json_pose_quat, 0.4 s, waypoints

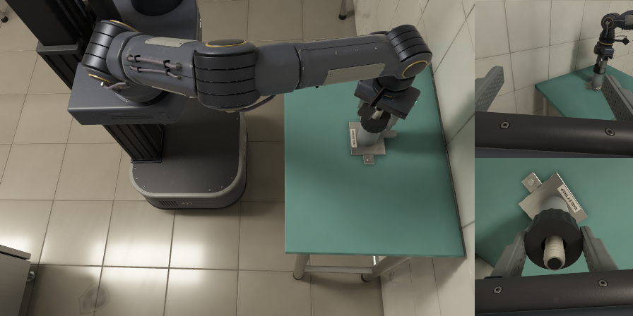R 605 -270 930, 0 0 -100, -84 54 0, 57. L 315 237 1180, 81 -58 -7, -58 -81 -3, 110. Base. Camera 399 -706 1721, -11 39 -91, 99 3 -11
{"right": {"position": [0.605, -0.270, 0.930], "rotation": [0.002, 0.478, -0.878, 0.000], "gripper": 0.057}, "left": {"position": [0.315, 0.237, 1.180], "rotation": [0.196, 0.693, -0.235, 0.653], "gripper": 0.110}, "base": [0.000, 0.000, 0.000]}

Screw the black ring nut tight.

{"right": {"position": [0.605, -0.269, 0.929], "rotation": [0.003, 0.479, -0.878, 0.000], "gripper": 0.072}, "left": {"position": [0.315, 0.237, 1.181]}}
